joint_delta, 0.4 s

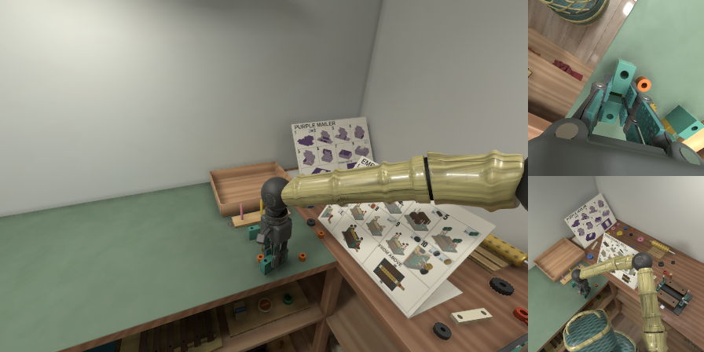R joints 112 -4 69 97 111 67 -70, 570 299 45, 0 0 -100, 31 95 0, 22. Torso joints 594. Base. Camera 127 50 598, 74 48 -47, 55 -84 0

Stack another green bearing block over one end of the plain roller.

R521554506556502505500488 B500500500
